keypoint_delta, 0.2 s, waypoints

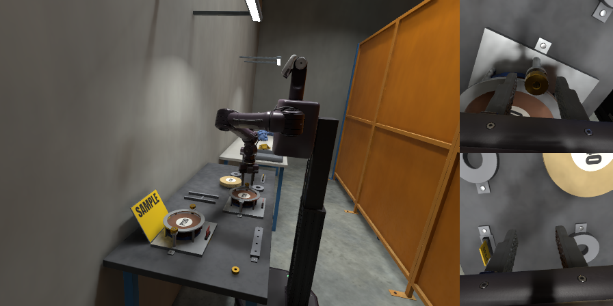R 158 489 1559, 0 100 0, -98 0 20, 46. L 142 524 1300, 0 100 0, 99 0 14, 46. Base. Camera 624, 2 25 97, 100 -7 0

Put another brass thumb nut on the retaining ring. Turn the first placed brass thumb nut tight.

R500500500 L500499499504500502495500501 B500500500
